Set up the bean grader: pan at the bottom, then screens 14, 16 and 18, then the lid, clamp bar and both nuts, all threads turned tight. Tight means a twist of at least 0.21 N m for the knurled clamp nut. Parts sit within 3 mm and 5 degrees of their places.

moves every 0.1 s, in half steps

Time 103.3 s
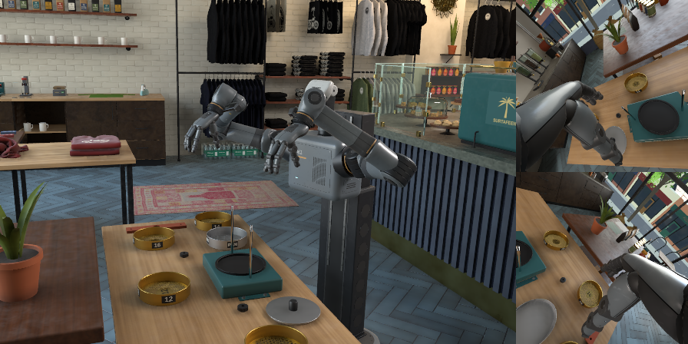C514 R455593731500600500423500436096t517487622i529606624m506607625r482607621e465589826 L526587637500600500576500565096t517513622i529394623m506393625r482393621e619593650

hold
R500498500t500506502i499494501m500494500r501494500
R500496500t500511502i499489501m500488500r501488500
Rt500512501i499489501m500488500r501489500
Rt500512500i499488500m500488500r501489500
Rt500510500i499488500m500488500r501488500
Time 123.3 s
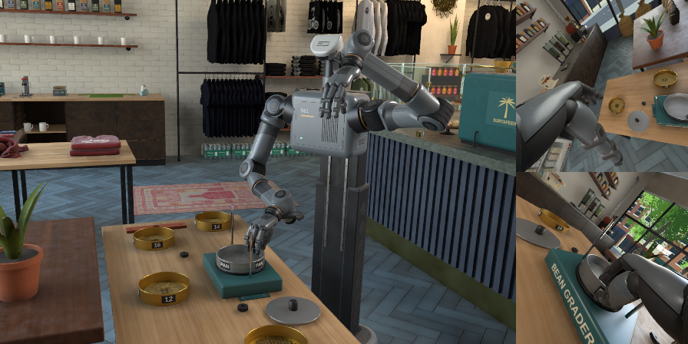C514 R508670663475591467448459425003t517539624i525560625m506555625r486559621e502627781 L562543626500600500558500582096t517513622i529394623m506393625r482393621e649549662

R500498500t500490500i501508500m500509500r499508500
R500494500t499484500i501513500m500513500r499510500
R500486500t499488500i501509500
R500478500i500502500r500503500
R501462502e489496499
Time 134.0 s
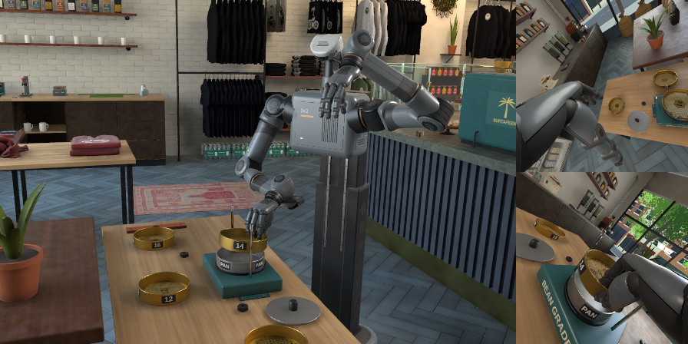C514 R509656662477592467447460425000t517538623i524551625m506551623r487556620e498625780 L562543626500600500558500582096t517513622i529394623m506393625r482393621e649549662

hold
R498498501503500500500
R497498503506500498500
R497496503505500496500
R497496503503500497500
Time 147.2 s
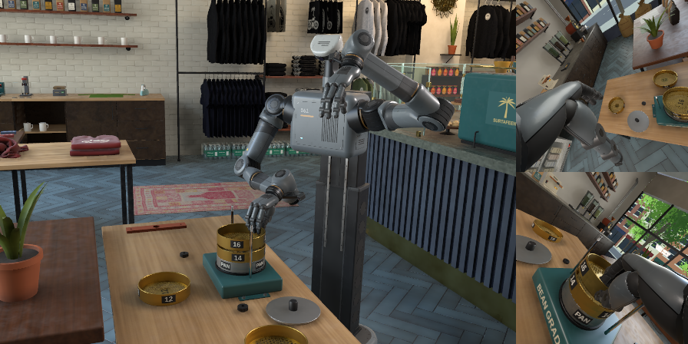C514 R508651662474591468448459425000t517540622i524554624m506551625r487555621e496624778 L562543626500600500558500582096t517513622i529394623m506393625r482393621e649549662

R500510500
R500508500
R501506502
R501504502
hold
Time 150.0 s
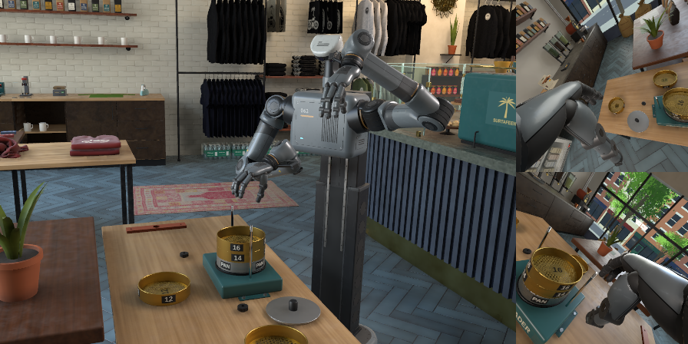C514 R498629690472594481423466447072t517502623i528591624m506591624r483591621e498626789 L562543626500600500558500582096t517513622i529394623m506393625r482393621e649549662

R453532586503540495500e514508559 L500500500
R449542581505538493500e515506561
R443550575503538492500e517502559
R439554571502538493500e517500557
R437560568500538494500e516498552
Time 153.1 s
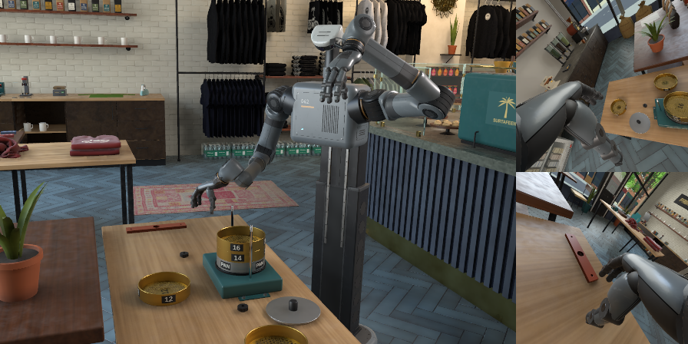C514 R452662759487599504417487554072t517502623i528591624m506591624r483591621e515615825 L562532627500600500558500582096t517513622i529394623m506393625r482393621e648538661

R500460500e500460500 L500460500e500460500
R500460500e500460500 L500460500e500460500
R500462500e500460500 L500462500e500460500
R500462500e500460500 L500462500e500460500
R500468500e500460500 L500468500e504462502
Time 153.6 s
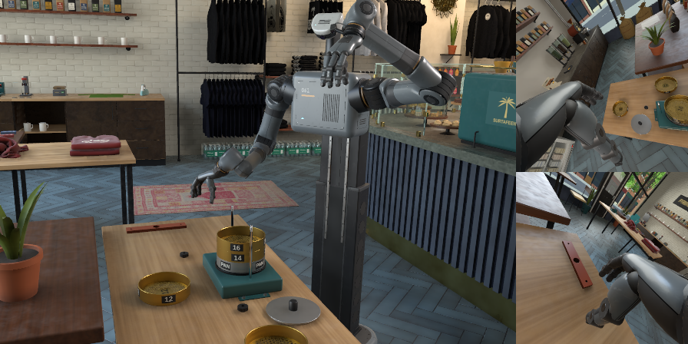C514 R452650759487599503417487554072t517502623i528591624m506591624r483591621e515604825 L562520626500600500558500582096t517513622i529394623m506393625r482393621e648527661

R500480500e500468500 L500480500e507470502
hold
hold
hold
hold
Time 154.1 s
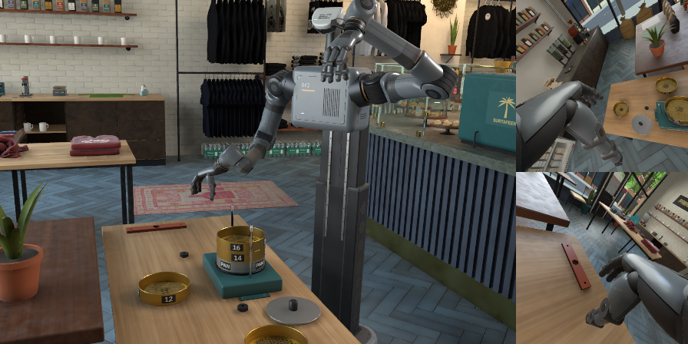C514 R452647759487599503417487554072t517502623i528591624m506591624r483591621e515600825 L562518626500600500558500582096t517513622i529394623m506393625r482393621e649523662

hold
B504500499
B514500499
B528500499
B542500499
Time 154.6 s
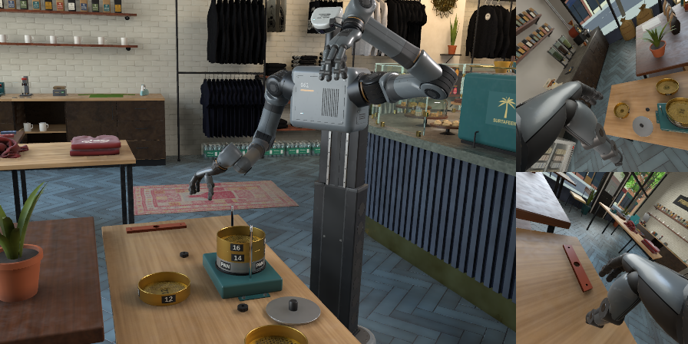C514 R449647756487599503417487554072t517502623i528591624m506591624r483591621e512600821 L560517624499600499558501582096t517513622i529394623m506393625r482393621e645523657

B553500499
B559500499
B559500499
B555500499
B547500499
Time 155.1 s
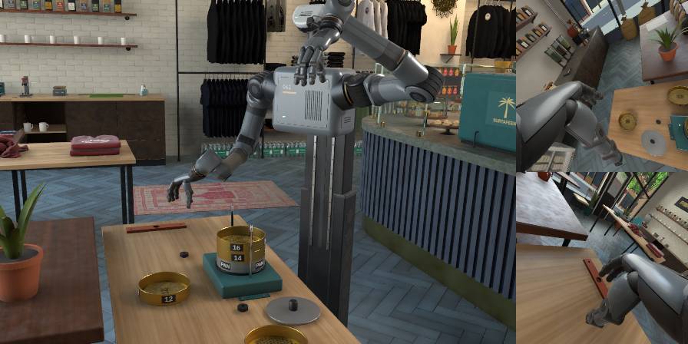C514 R430648730488599504417487555072t517502623i528591624m506591624r483591621e494600797 L540518596500600500558500581096t517513622i529394623m506393625r482393621e627523632

B535500499
B520500500
hold
hold
hold
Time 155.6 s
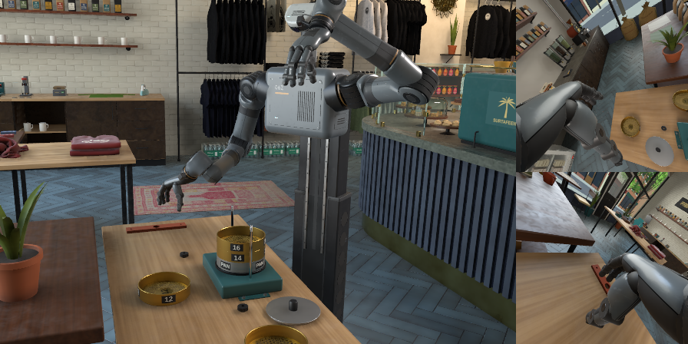C514 R424648722488599504417487555072t517502623i528591624m506591624r483591621e488600789 L533518588500600500558500581096t517513622i529394623m506393625r482393621e621523624

hold
L496502495
hold
hold
hold
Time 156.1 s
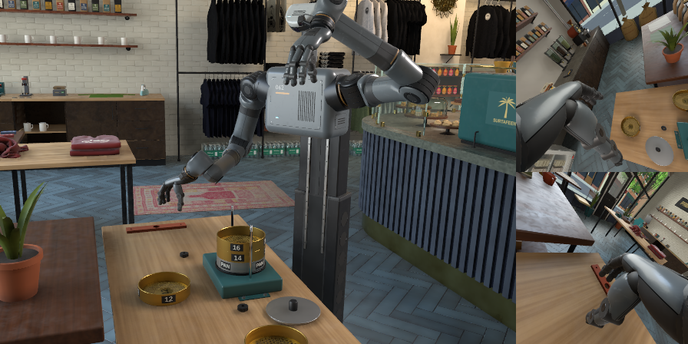C514 R424648722487599504417487555072t517502623i528591624m506591624r483591621e489600789 L534518589500600500558500581096t517513622i529394623m506393625r482393621e621523624

R503498503
hold
R498502501 L499504498t500496501i500504501m500504500r500505500
R492506507500504500500 L498514494t500491502i499509501m500510500r501510500
R488512516499508498500 L498526491498500501500t500490501i499511501m500512500r501512500
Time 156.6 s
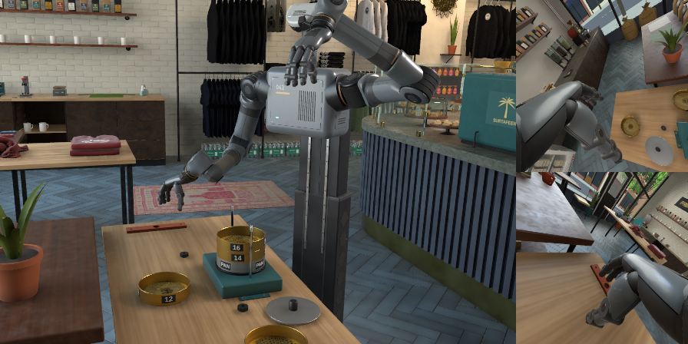C514 R424648723487599504418487555072t517502623i528591624m506591624r483591621e489600789 L534519589500600500558500581093t517508623i529399625m506398625r483398621e622524624

R482520529497514497500 L496542490497502503500t500488500i499512500m500512500r501512500
R477530541497518497500 L497560487495502504500t500488500i499512500m500512500r501512500
R469538553496524498500 L496578483494502505500t500488500i499511500m500512500r501512500
R462546563495530497500 L494592478494502505500t500486500i499512500m500512500r501512500
R456550568495532497500e497500497 L492602475494502505500t500488500i499512500m500512500r501512500
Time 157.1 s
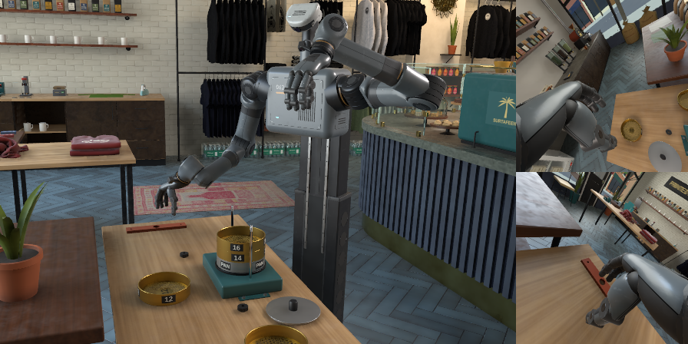C514 R417657735491600502430492571072t517502623i528591624m506591624r483591621e491600789 L533536585496600495559506580055t517489624i527418625m506417625r484418621e629530628

R456554571495534497500e492500497 L492606475494502505500t500490500i499512500m500512500r501512500
R454552572493534498500 L493606477492502507500t500491500i500505500m500505500r500505500
R457552569493532498500 L493606477491502505500t500497500i500505500m500505500r500505500
R460546564496530498500 L496604477493502504500t500497500m500504500
R466540556497526500500 L496606477494502505500t500500499i500502500m500501500
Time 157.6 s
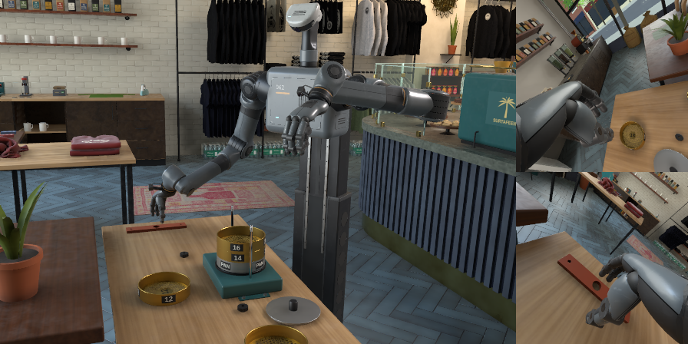C514 R407670753494600499452498588072t517502623i528591624m506591624r483591621e488601786 L531562578492599489560513579033t517478624i526429625m506428625r485429621e634540632

R472532543497522500500 L496606477492502507500t500488498i499507499m500503499
R479526534497516500500 L499608477492502507500t500498500i500501500m500501500
R486516523498510501500 L500606479494502505500t500493499i500504499m500503499
R493508514498506501500 L501606480494502505500t500504501i500497500m500500501e496554514
R497502505 L500606479492502507500m500499500e495554515
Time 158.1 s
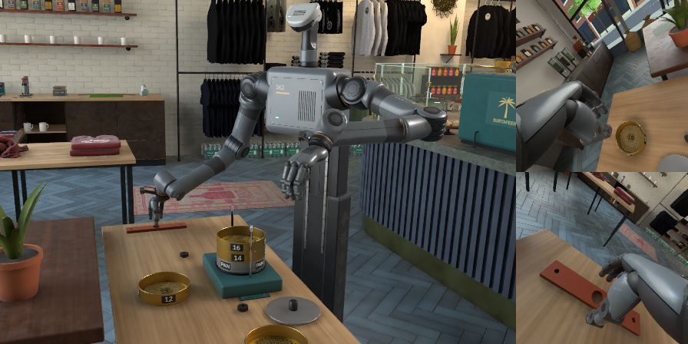C514 R400677762493600498467500594072t517502623i528591624m506591624r483591621e485601784 L530594571487598483561522576022t517472623i525434624m506432624r485431621e635554635

L500606479492502507500e489562518
L500606479494502505500
R500500500 L500606479494502505500
L502604477492502507500
L502604477492502507500
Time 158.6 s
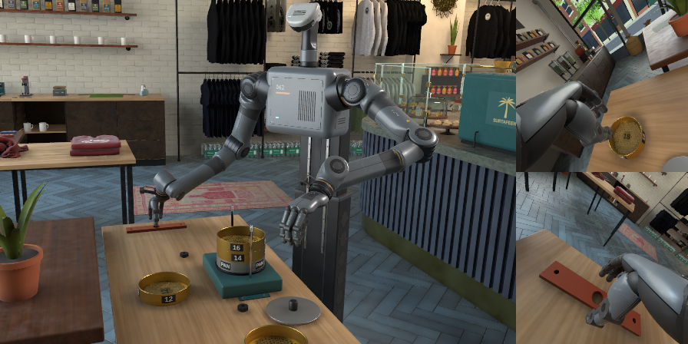C514 R400677763493600497467500594072t517502623i528591624m506591624r483591621e485601784 L530622565481596478561529573028t517476624i526431624m506431624r485431621e630572641

L503604476494500505500
L502604475494500505500
L502602475492502507500
L502600475492502507500
L502592475491502505500
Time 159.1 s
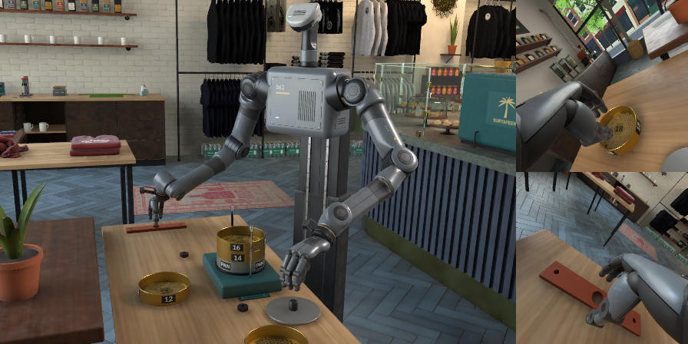C514 R400677763493600497467500594072t517502623i528591624m506591624r483591621e485601784 L531651558476593473561536571028t517476624i526431624m506431624r485431621e617589648

L500580479493500504500
L501566483495500504500
L501548486497500503500
L502534490497500503500
L502518493
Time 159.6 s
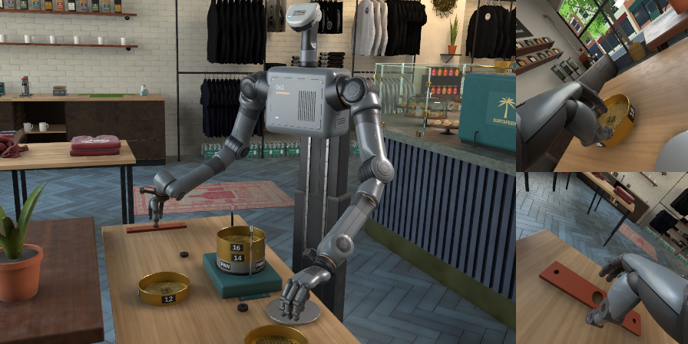C514 R400677763493600498467500594072t517502623i528591624m506591624r483591621e485601784 L531668554473591470560541569028t517476624i526431624m506431624r485431621e601596652

L500508497
L502500499
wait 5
L500500500
hold
hold
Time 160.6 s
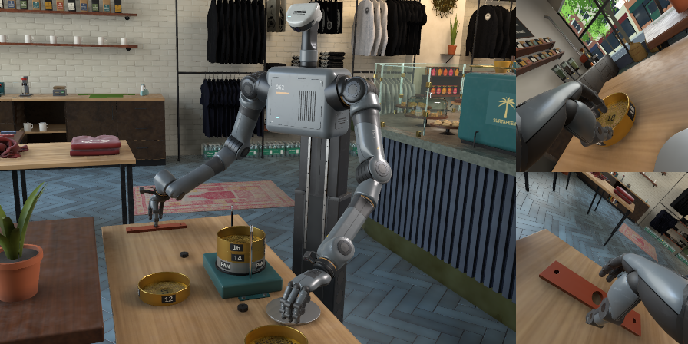C514 R400677763493600497467500594072t517502623i528591624m506591624r483591621e485601784 L531669554473591469560541569028t517476624i526431624m506431624r485431621e599596652

L499510498t500498500i500501500m500501500r500502500
L500520497t500495500i500504500m500504500r500505500
L499528496500498500500t500495500r500505500
L502534496500498497500t500495500i500504500m500504500r500505500
R500502500 L500534497t500496500i500504500m500504500r500505500
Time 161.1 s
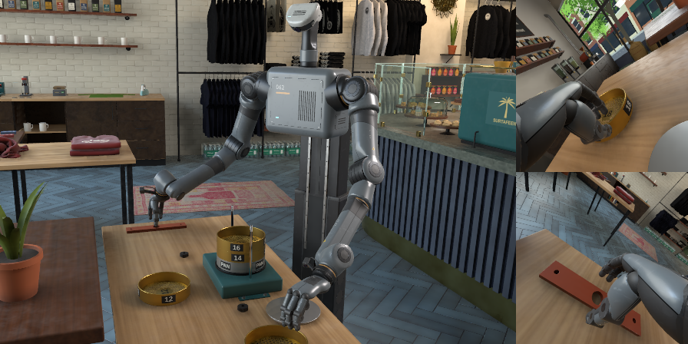C514 R400677763493600497467500594072t517502623i528591624m506591624r483591621e485601784 L531675553474592470560540569019t517471624i525435624m506435624r486436621e592596651

L502528499t500496500i500504500m500504500r500505500
R502500499 L500520500t500496500i500504500m500504500r500505500
L500514500t500496500i500505500m500505500r500506500
L500508500t500496500i500505500m500504500r500506500
L502504499t500496500i500505500m500505500r500501500
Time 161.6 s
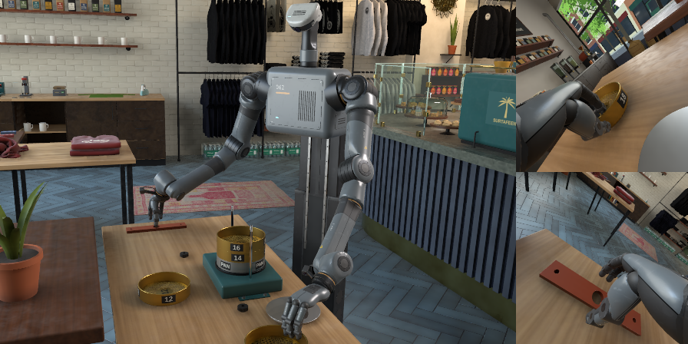C514 R400677762493600498467500594072t517502623i528591624m506591624r483591621e486601783 L531680553474592470560540569008t517465624i525441625m506441624r487443621e584595649

Lt500501500i500505500m500505500
L502502499i500505500m500505500
Lt500499500i500501500m500502500r500502499
Lt501484495i499507497m500502498r500503499
Lt503473489i499512494m500504497r500504498
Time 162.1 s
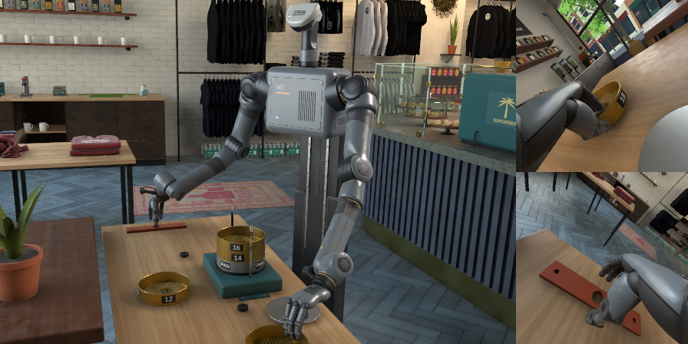C514 R400677762493600498467500594072t517502623i528591624m506591624r483591621e486601783 L531681553474592470560540569001t517464624i524446625m506447624r487443621e584594649

Lt503473489i499513494m500505497r500504498
Li499514494m500506497r500505498
L500494500r500504498
L500488500
L498480501
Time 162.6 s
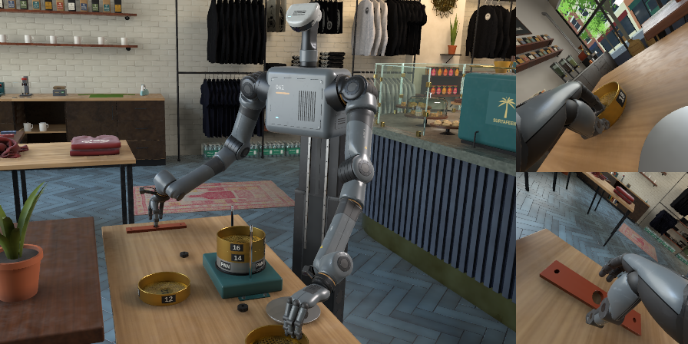C514 R400677762493600498467500594072t517502623i528591624m506591624r483591621e486601783 L531680553475592470560539569000t517461623i524446625m506447624r487444621e585595649

L498468504
L497452505
L492438512498502501500t504473487i499517492m500507496
L484428522498506501500t504470485i498519491m500508496
L476420534500508503500t505467483i498521490m500509496r500505498
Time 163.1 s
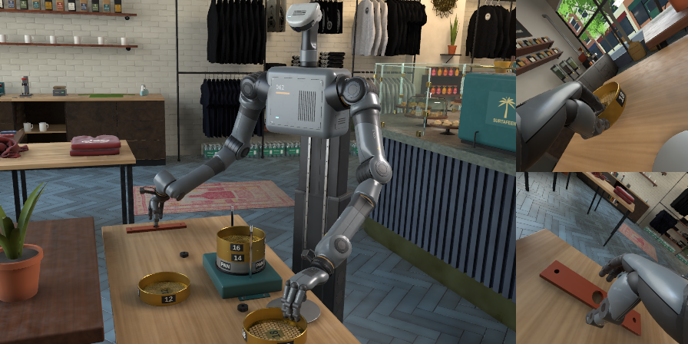C514 R400677762493600498467500594072t517502623i528591624m506591624r483591621e485601783 L529666555474592470561540568000t517461623i524446625m506447623r487444621e602596652

L464416544500508503500
L455418555501510502500e557476490
L449424560500512500500e545472485
L445430564498512501500e531478486
L442436567500510503500
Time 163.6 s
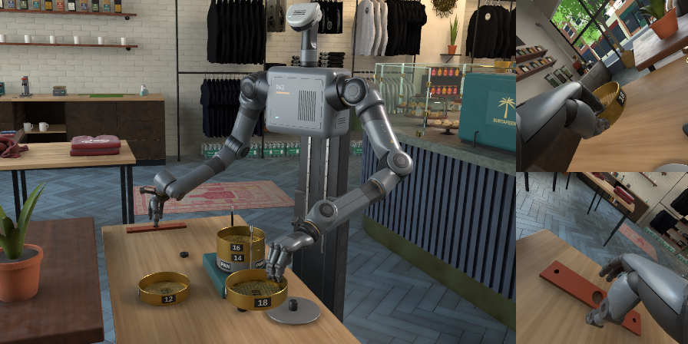C514 R400677762493600498467500594072t517502623i528591624m506591624r483591621e485601783 L517645569471592472567540563000t517461623i524446625m506447624r487444620e616590650

L443440571500510503500
L445444574498510501500
L453448580498508501500
L460452588500508500500
L471456594500508500500
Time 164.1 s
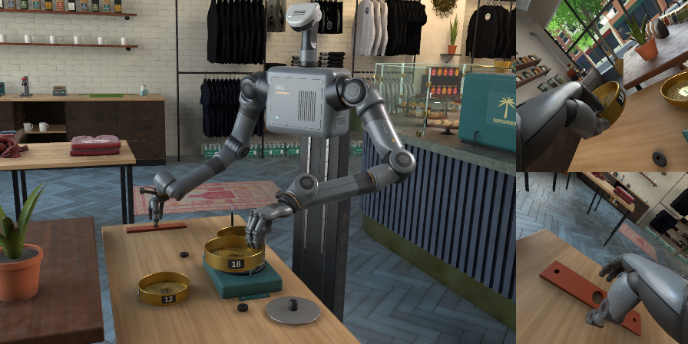C514 R400677762493600498467500594072t517502623i528591624m506591624r483591621e485601783 L505632588469591474571540558000t517461623i524446625m506447624r487444620e619589650

L481456597498508501500e516504515
L488458598500508503500e519504518
L496462599501506502500e520506523
L505464600500506500500e521506527
L509466601498506501500e522508531
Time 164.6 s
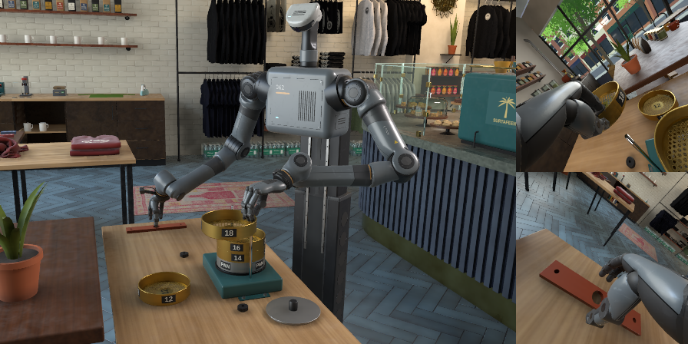C514 R400677762493600498467500594072t517502623i528591624m506591624r483591621e486601783 L501620617467592477575540553000t517461623i524446625m506447624r487444620e624591656

L513470603498506501500
L516476606500506500500
L519486603500506500500
L519500603501506502500
L520522599501506502500e526506557
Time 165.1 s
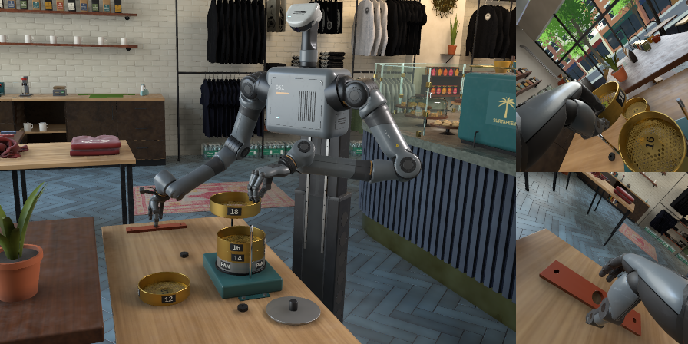C514 R400677762493600498467500594072t517502623i528591624m506591624r483591621e486602783 L505616645466591478577540549000t517461623i524446625m506447624r487444620e630594668

L519540589e526502557
L517560568498504501500e522502555
L511572543
L507570523
L504558510
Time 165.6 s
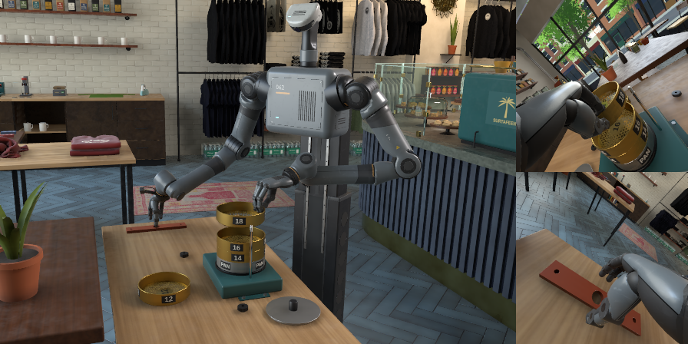C514 R400677762493600497467500594072t517502623i528591624m506591624r483591621e486601783 L509632661465591478578541547000t517461623i524446625m506447624r487444620e634595682

L501540502
L500524500
hold
hold
hold
